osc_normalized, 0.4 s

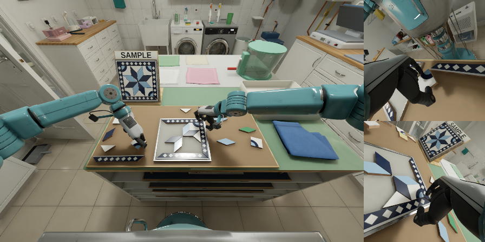R 526 -104 51, 0 1 -100, 78 62 0, 23, tips 17 20 106, 16 74 107, 6 44 74. L 424 187 51, 0 1 -100, 63 78 0, 27, tips 17 -18 107, 16 -76 108, 7 -44 63. Base. Head 0 49. Camera 146 0 510, 66 0 -75, 0 -100 0

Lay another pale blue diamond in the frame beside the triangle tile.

[0.168, -0.279, -0.002, -0.011, 0.003, -0.146, 0.50, 0.000, 0.000, 0.000, 0.000, 0.000, 0.000, 0.000, 0.000, 0.000, -0.031, -0.550, -0.002, 0.008, 0.008, 0.372, 0.75, 0.000, 0.000, 0.000, 0.000, 0.000, 0.000, 0.000, -0.007, -0.002, 0.000, 0.000, 0.000, 0.000, 0.000]
